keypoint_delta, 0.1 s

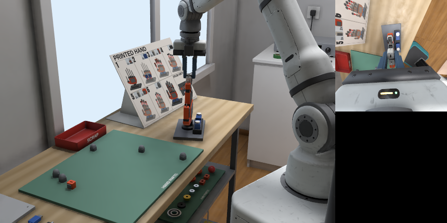R 77 385 1362, 0 100 0, 99 0 -14, 20. Base. Camera 600, 0 36 93, 100 0 0

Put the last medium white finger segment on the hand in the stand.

R499517500519500498481500503 B500500500
